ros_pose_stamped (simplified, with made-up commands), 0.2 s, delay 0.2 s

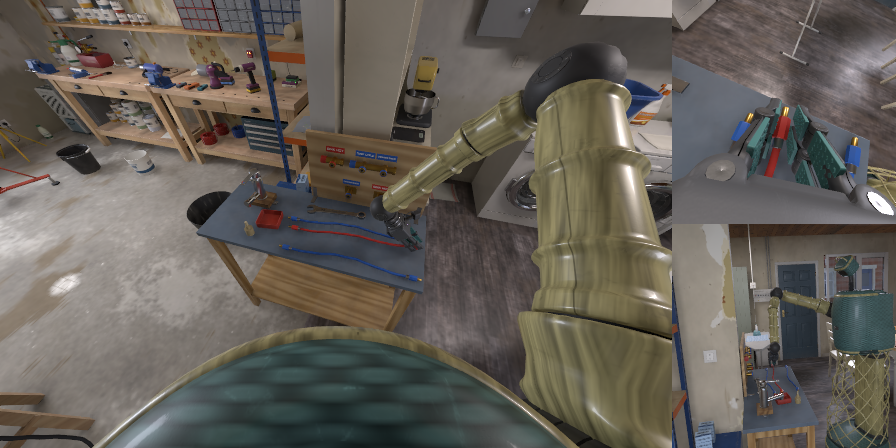R 650 -307 916, -9 -65 -75, -99 14 -1, 19. Head 0 49. Camera 129 0 1623, 66 0 -75, 0 -100 0
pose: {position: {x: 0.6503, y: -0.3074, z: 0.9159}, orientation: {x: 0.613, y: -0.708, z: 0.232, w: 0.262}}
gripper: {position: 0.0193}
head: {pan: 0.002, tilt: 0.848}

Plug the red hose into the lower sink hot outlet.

pose: {position: {x: 0.6581, y: -0.3008, z: 0.9850}, orientation: {x: 0.708, y: -0.614, z: 0.267, w: 0.225}}
gripper: {position: 0.0000}
head: {pan: 0.004, tilt: 0.848}
